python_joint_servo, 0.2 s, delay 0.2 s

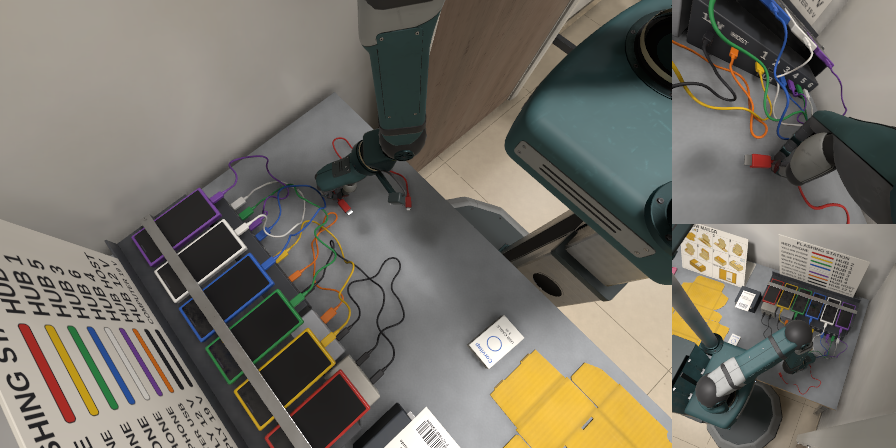R joints -51 67 122 -46 -2, 320 338 14, 2 0 -100, 61 79 1, 0, tips 15 40 123, 17 52 124, 7 44 66. Torso joints 814. Base. Camera 72 501 719, 27 -16 -95, -64 -77 -5
arm.servo_j([-0.883, 1.165, 2.126, -0.807, -0.035])
arm.gripper.move(0.000)
arm.move_thumb(0.015, 0.040, 0.123)
arm.move_index(0.017, 0.052, 0.124)
arm.move_middle(0.007, 0.044, 0.066)
torso.move(0.814)
base.move(0.000, 0.000, 0.000)

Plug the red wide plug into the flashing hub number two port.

arm.servo_j([-0.834, 1.199, 2.133, -0.880, 0.375])
arm.move_thumb(0.015, 0.042, 0.122)
arm.move_index(0.017, 0.050, 0.123)
